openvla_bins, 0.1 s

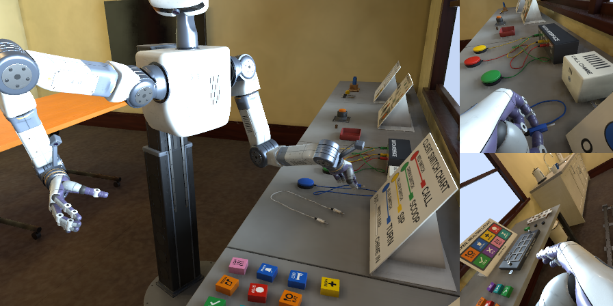R -345 131 899, 94 34 -9, -23 39 -89, 96, tips 15 -12 123, 21 106 124, 4 106 125, -13 107 122, -28 104 102. L 450 123 1291, 51 84 17, -26 34 -90, 1, tips 18 -34 106, 19 -57 108, 7 -44 68, -10 -41 61, -21 -40 55. Base. Camera 620, -3 -94 -35

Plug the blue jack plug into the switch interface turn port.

128 128 128 128 128 128 255 128 128 128 128 128 128 128 128 128 128 128 128 128 128 128 136 118 140 128 129 129 0 128 127 128 129 129 127 128 128 128 128 128 128 128 127 126 128 128 128
